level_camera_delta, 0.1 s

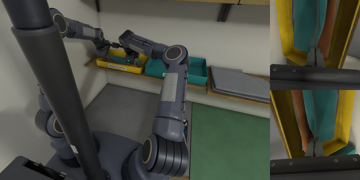R -1 436 845, 17 86 49, 28 -52 81, 3. L -178 434 906, 17 86 49, -28 52 -81, 2. Base. Camera 819, 1 62 78, 100 -1 0

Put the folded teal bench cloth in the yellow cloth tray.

R499500496499500500511 L498501495500501500512
